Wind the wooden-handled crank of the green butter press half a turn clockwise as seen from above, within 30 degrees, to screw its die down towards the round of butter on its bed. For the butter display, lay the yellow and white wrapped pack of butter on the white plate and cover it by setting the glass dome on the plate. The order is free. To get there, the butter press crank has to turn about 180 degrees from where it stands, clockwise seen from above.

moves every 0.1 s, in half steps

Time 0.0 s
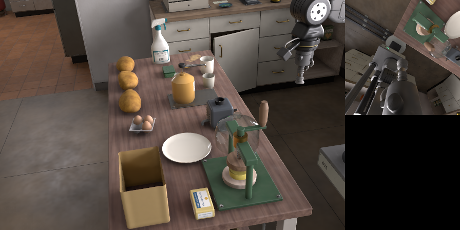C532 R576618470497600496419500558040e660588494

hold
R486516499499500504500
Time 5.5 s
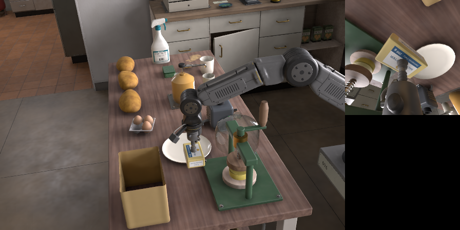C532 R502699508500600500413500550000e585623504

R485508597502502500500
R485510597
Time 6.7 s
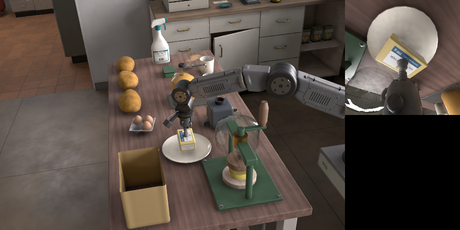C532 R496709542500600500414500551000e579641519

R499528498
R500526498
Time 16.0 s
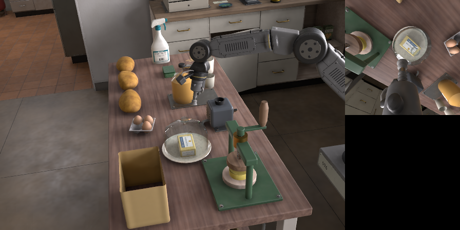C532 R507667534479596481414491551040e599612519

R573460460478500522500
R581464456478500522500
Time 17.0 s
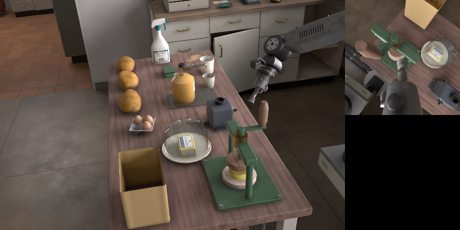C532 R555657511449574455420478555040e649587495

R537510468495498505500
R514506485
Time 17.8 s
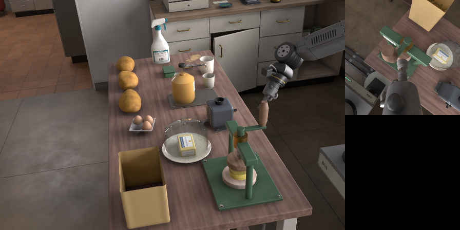C532 R559659502446572457421475556040e655588487

R512504439513506513500e551512442
R506502433517508514500
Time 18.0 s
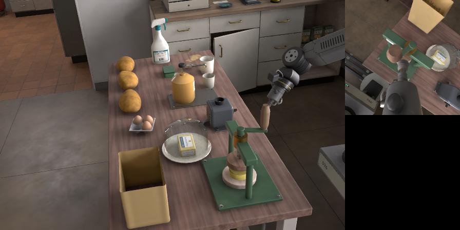C532 R560659495441572462424467557040e661589481

R497502434519510515500
R484500437520510513500
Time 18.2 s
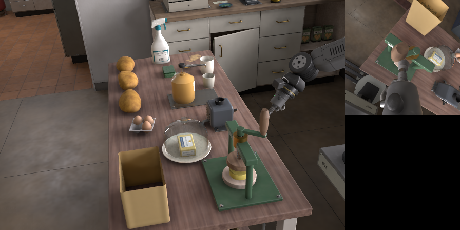C532 R560659488436571470429459557040e666591476

R475500441520510511500
R464500444520508511500
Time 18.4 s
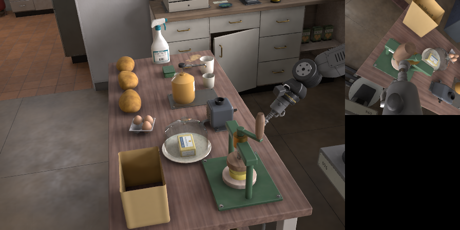C532 R556659482432570478432452556040e669592474

R456500450520508509500
R448498461521510507500
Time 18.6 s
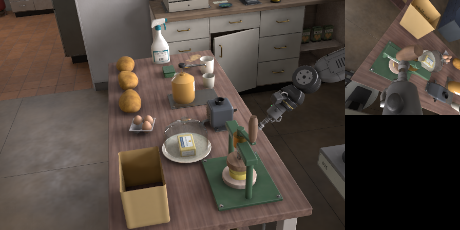C532 R551659477430570486436446554040e667592473

R441498470521510507500e458502467
R441498482521508507500
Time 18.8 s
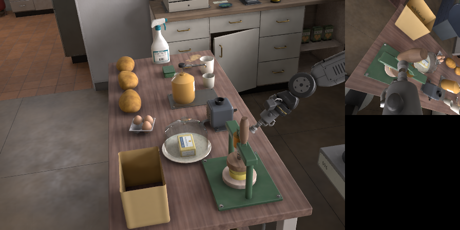C532 R545659474427569494439440552040e662592469

R440498492521508505500
R439498504522510503500
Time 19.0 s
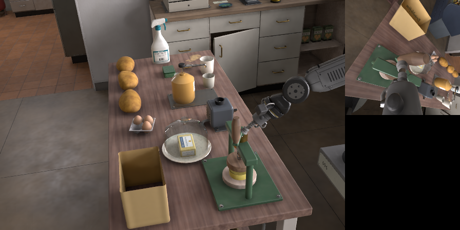C532 R538659474426568503442435548040e657593464

R439500514524510502500
R442502527525510500500
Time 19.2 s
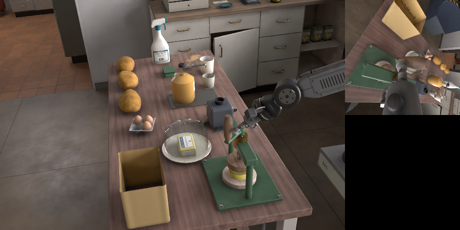C532 R532659476426567512444430544040e651597456

R448502539523510497500
R459502542521510497500
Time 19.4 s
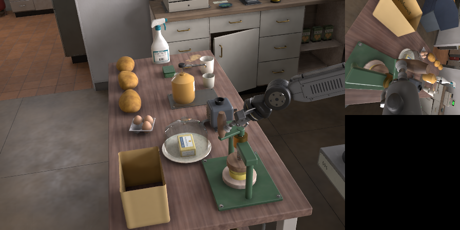C532 R526659480428566521444427540040e644601450

R472502539517508498500
R486500523509504498500
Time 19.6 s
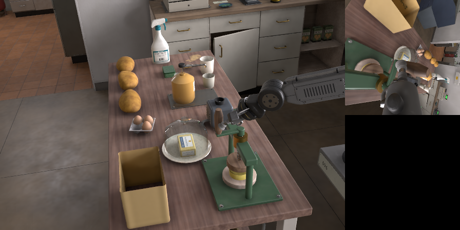C532 R524659484429566526445425537040e640604446

R496500509
hold
hold
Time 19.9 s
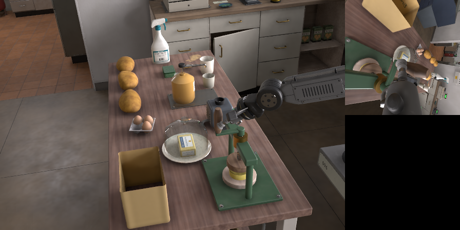C532 R523659484429566527445426537040e639605446

R511478480
R524454460
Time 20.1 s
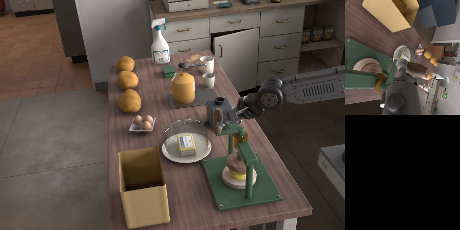C532 R524658483430566526445426538040e641605445

R537432457
R542416469
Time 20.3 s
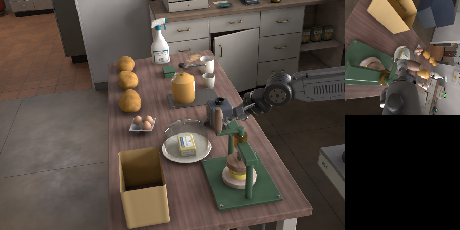C532 R528650478429566526445425537040e647607442

R535416482
R523430491
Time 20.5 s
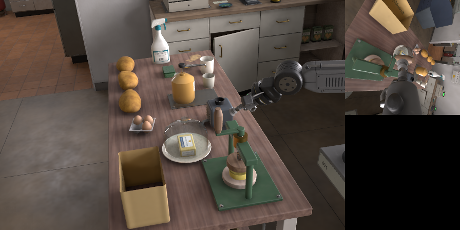C532 R533641476429566526445425537040e652607441

R509460496
hold
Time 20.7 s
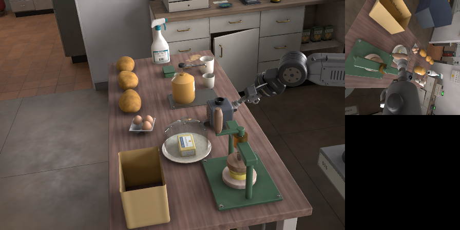C532 R534636475429566526445426537040e653607441

hold
hold
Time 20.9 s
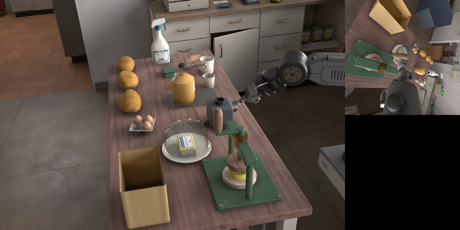C532 R534635475429566526445426537040e653607441

hold
hold
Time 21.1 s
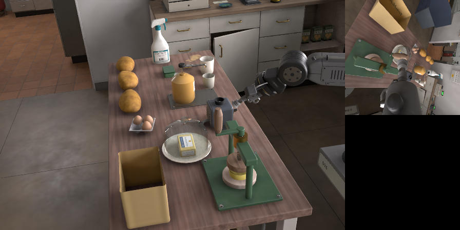C532 R534635475429566526445426537040e653607441

hold
hold
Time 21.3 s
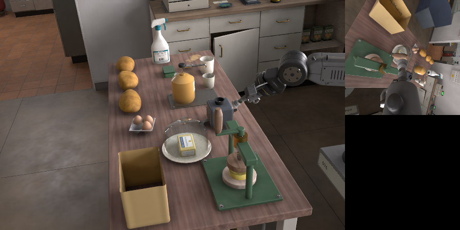C532 R534635475429566526445426537040e653607441

hold
hold
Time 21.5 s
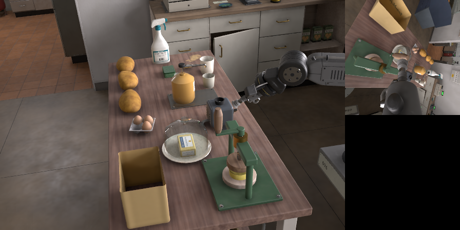C532 R534636475429566526445426537040e653607441

done
